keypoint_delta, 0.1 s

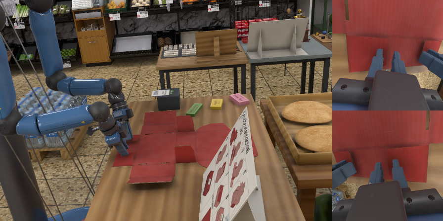R -237 707 1240, 23 92 31, 2 32 -95, 22. L -230 706 1349, 19 92 -34, -13 -32 -94, 21. Base. Camera 1538, -4 41 91, 100 10 0

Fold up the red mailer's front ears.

R501493497499502498498501498 L497494501506500500507501509 B500500500
